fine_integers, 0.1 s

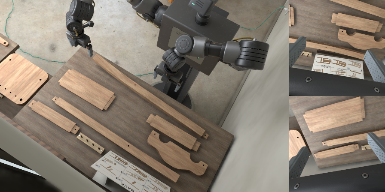R 447 -460 466, 1 1 -100, -3 100 1, 110. L 387 18 520, 0 0 -100, 0 100 0, 110. Base. Camera 938 159 1551, -38 -17 -91, -54 84 7
44695,-46015,46616,-405,31265,103,11000,38709,1768,51974,10,-31408,3,11000,0,0,0

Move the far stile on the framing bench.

43020,-48918,45391,-1214,31025,370,11000,38664,1728,52006,0,-31413,-2,11000,0,0,0
